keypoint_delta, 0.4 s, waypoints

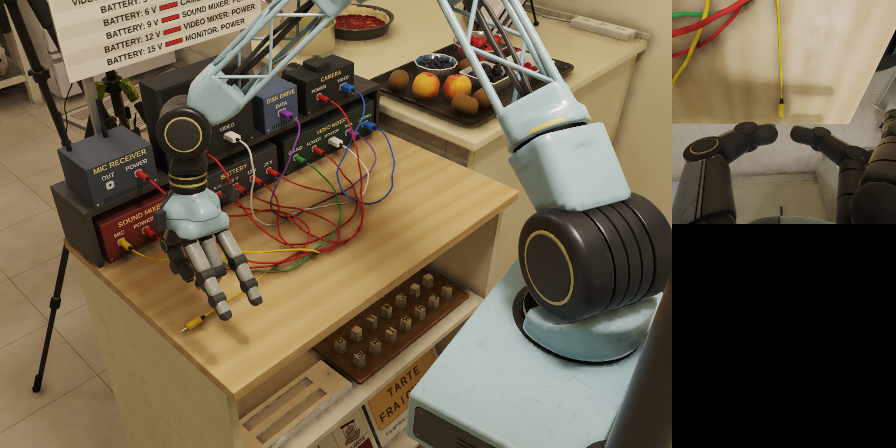R -245 743 858, -4 98 -18, 72 -9 -69, 15, tips 0 -20 158, 30 125 157, 0 18 160, -30 123 158. Camera 832, 0 59 81, 100 0 0

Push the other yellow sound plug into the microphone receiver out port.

R501522500496501503503500497t500500500i500500500m500500501r500502499
